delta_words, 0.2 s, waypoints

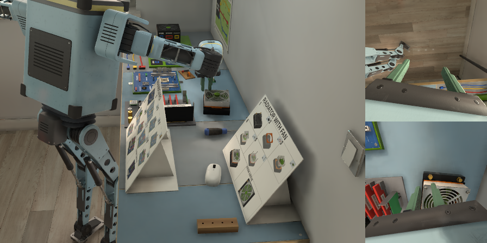R 137 945 1846, 0 100 0, 96 0 27, 26. L -624 758 2076, -1 100 1, 20 -1 98, 82. Base. Camera 1021, 1 53 85, 100 -2 0

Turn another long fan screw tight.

R down 1 ccw 19 L right 0 B500500500
